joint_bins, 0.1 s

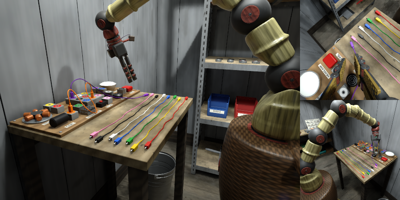R joints 2 37 1 80 -22 76 -42, 665 -120 112, -21 -35 -91, -75 66 -8, 25. Torso joints 78. Base. Camera 191 737 310, 37 -87 -31, -92 -39 0

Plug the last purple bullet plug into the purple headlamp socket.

128 130 130 129 122 131 121 48 128 128 128 128
